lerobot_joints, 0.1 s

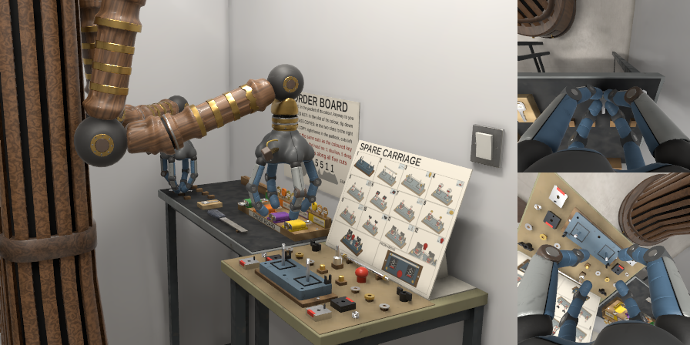R joints 13 -18 -1 130 0 -111 -97, 374 -303 185, 0 0 -100, 10 100 0, 78, tips 0 -49 179, 49 0 179, 0 48 179, -48 0 179. L joints 12 1 28 90 0 -91 -86, 442 537 30, 0 0 -100, -70 71 0, 11, tips 0 13 178, 17 0 178, 0 -17 178, -17 0 178. Torso joints 679. Base. Camera -354 -1538 598, 46 86 -23, 88 -47 0
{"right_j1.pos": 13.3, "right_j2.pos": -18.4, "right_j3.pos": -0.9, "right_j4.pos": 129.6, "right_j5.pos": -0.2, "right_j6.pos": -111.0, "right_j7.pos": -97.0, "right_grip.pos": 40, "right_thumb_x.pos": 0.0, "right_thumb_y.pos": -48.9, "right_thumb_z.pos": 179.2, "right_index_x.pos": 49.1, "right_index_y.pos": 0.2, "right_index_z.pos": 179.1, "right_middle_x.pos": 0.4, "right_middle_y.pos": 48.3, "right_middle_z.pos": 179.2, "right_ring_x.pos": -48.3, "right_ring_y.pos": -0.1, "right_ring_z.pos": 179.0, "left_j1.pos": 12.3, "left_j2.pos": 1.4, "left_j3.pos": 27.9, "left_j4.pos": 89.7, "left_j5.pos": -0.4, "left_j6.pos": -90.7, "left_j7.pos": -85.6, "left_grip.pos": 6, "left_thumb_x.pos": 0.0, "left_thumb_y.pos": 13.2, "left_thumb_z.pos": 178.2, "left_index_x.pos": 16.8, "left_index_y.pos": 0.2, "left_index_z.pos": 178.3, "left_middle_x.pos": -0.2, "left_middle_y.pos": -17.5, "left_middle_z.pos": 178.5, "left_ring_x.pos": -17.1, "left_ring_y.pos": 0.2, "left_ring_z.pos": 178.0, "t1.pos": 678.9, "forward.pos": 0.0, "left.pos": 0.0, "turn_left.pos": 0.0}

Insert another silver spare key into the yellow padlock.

{"right_j1.pos": 13.3, "right_j2.pos": -18.4, "right_j3.pos": -0.9, "right_j4.pos": 129.6, "right_j5.pos": -0.2, "right_j6.pos": -111.0, "right_j7.pos": -97.0, "right_grip.pos": 40, "right_thumb_x.pos": 0.0, "right_thumb_y.pos": -48.8, "right_thumb_z.pos": 179.1, "right_index_x.pos": 49.0, "right_index_y.pos": 0.2, "right_index_z.pos": 179.2, "right_middle_x.pos": 0.4, "right_middle_y.pos": 48.6, "right_middle_z.pos": 179.3, "right_ring_x.pos": -48.3, "right_ring_y.pos": 0.0, "right_ring_z.pos": 179.2, "left_j1.pos": 12.3, "left_j2.pos": 1.3, "left_j3.pos": 27.9, "left_j4.pos": 90.5, "left_j5.pos": -0.4, "left_j6.pos": -91.5, "left_j7.pos": -85.7, "left_grip.pos": 0, "left_thumb_x.pos": 0.0, "left_thumb_y.pos": 9.7, "left_thumb_z.pos": 176.3, "left_index_x.pos": 11.7, "left_index_y.pos": 0.0, "left_index_z.pos": 175.5, "left_middle_x.pos": -0.2, "left_middle_y.pos": -12.2, "left_middle_z.pos": 175.7, "left_ring_x.pos": -11.9, "left_ring_y.pos": 0.0, "left_ring_z.pos": 175.5, "t1.pos": 678.9, "forward.pos": 0.0, "left.pos": -0.1, "turn_left.pos": 0.0}
